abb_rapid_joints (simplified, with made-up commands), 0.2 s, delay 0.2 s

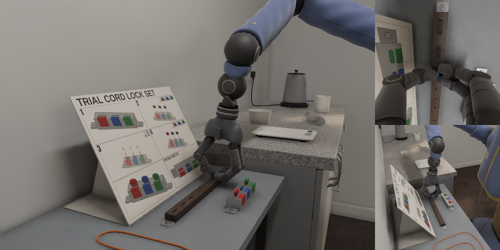R joints 118 8 -112 122 -61 6 5, 581 114 21, 14 4 -99, -95 -27 -14, 0, tips 0 -13 158, 15 10 160, -15 10 160. Torso joints 517. Camera 47 806 334, 67 -72 -18, -73 -69 1
MoveAbsJ [117.5,8.1,-112.4,121.5,-61.4,5.8,5.4], v10, fine, tool0;
g_MoveTo 0.2;
Set_thumb [0.0,-12.7,157.9];
Set_index [15.2,10.0,159.7];
Set_middle [-15.2,10.0,159.7];
Set_torso [517.3];

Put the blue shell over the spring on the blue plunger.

MoveAbsJ [118.1,8.4,-111.8,121.7,-61.8,6.6,5.5], v40, fine, tool0;
g_MoveTo 0.0;
Set_thumb [0.0,-4.7,153.9];
Set_index [15.2,3.5,156.8];
Set_middle [-15.2,3.6,156.8];
